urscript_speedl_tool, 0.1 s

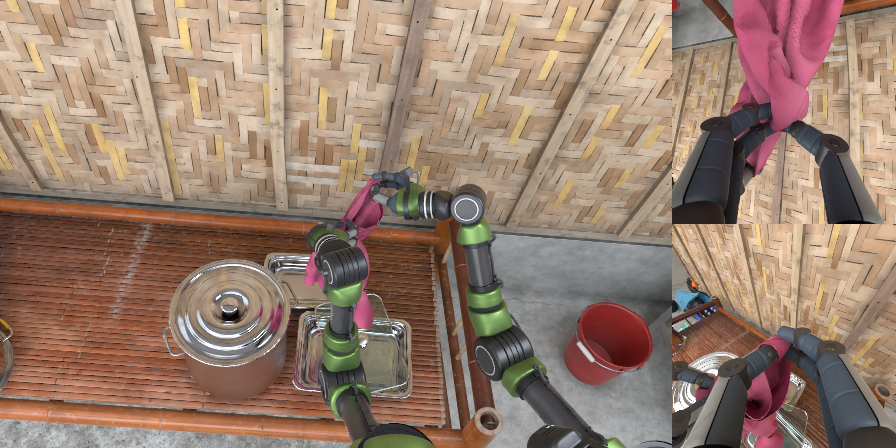R 177 1053 912, -54 37 75, 79 -8 61, 0, tips 0 -2 144, 12 2 147, -12 3 147. L 98 1131 838, 31 57 76, -93 0 38, 0, tips 0 1 144, 12 -14 144, -12 -11 148. Camera 1783, 6 80 60, 100 -7 0

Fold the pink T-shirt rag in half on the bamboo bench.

speedl(in_tool([0.000, 0.000, 0.000, 0.00, 0.00, 0.00]), a=5) # right
rq_move(255) # right
set_thumb([0.000, 0.000, 0.000]) # right
set_index([0.000, 0.000, 0.000]) # right
set_middle([0.000, 0.000, 0.000]) # right
speedl(in_tool([0.000, 0.000, 0.000, 0.00, 0.00, 0.00]), a=5) # left
rq_move(188) # left
set_thumb([0.000, 0.095, 0.015]) # left
set_index([0.000, -0.053, 0.011]) # left
set_middle([0.000, -0.080, 0.014]) # left
